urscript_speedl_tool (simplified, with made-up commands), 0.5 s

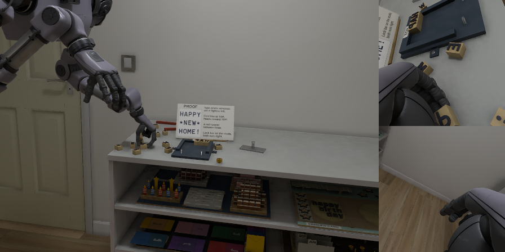R -222 213 1015, 0 100 0, 91 0 -42, 96, tips 15 -12 123, 26 105 124, 5 106 125, -16 106 122, -40 102 103. L -187 537 1647, -22 97 -7, -92 -23 -32, 28, tips 15 -25 124, 22 -68 126, 5 -68 125, -11 -40 63, -27 -38 57. Base. Camera 558, 1 26 97, 100 -4 0

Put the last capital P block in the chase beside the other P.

right: speedl(in_tool([0.000, 0.000, 0.000, 0.00, 0.00, 0.00]), a=5)
right: rq_move(0)
right: set_thumb([0.000, 0.000, 0.000])
right: set_index([0.000, 0.000, 0.000])
right: set_middle([0.000, 0.000, 0.000])
right: set_ring([0.000, 0.000, 0.000])
right: set_little([0.000, 0.000, 0.000])
left: speedl(in_tool([0.010, -0.097, -0.101, 0.00, -0.24, 1.08]), a=5)
left: rq_move(220)
left: set_thumb([0.000, 0.000, 0.000])
left: set_index([0.000, 0.005, -0.002])
left: set_middle([0.000, 0.002, -0.001])
left: set_ring([0.000, 0.000, -0.009])
left: set_little([0.000, 0.000, -0.005])
set_base([0.000, 0.000, 0.000])
